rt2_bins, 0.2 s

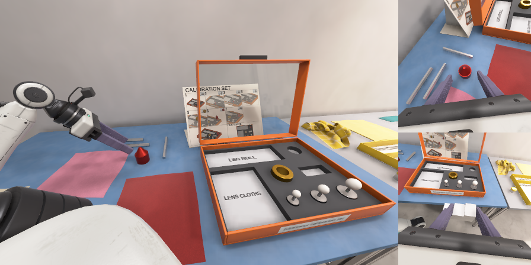R 431 -220 184, 49 54 -68, 74 -67 0, 67. L 231 556 105, 58 -8 -81, -14 -99 0, 77. Base. Head 45 30. Camera 134 64 399, 61 61 -50, 71 -71 0

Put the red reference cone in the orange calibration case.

0 128 128 128 128 128 128 142 130 128 124 128 128 128 101 128 128 128 128 128
